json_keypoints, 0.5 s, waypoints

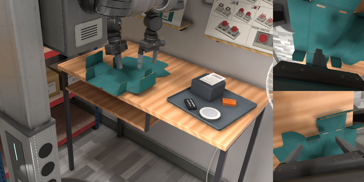R 548 -50 900, -11 0 -99, -99 0 11, 110. L 450 45 885, 0 -26 -97, 100 -2 0, 0. Base. Camera -614 -887 1584, 68 52 -51, 63 -77 5
{"right": {"points": [561.6, -50.0, 1018.8, 612.7, -50.0, 892.3, 483.6, -49.7, 906.8]}, "left": {"points": [450.6, 76.6, 1001.1, 460.4, 45.1, 885.3, 440.4, 45.5, 885.2]}, "base": [0.0, 0.0, 0.000]}

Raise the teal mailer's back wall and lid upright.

{"right": {"points": [564.2, -48.5, 1017.1, 616.1, -48.5, 890.9, 486.8, -48.5, 904.7]}, "left": {"points": [450.8, 74.1, 1000.9, 460.9, 42.4, 885.1, 440.9, 42.7, 885.1]}}
